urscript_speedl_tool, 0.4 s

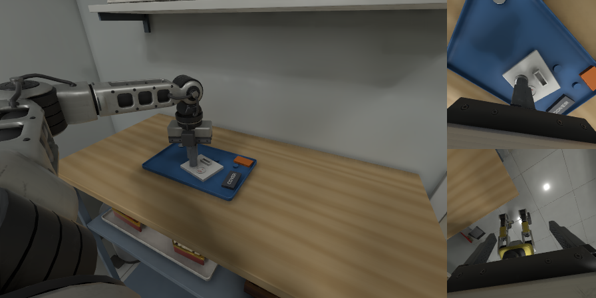R 289 64 6, 0 100 0, 71 0 -71, 110. L -87 350 503, 0 100 1, 100 0 -4, 0. Base. Head 45 32. Camera 1231, 0 52 85, 100 0 0

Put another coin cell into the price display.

speedl(in_tool([0.000, 0.000, 0.000, 0.00, 0.00, 0.00]), a=5) # right
rq_move(0) # right
speedl(in_tool([0.094, -0.045, -0.055, 0.01, 0.00, -0.33]), a=5) # left
rq_move(172) # left
set_base([0.000, 0.000, 0.000])
set_head([0.00, 0.00])
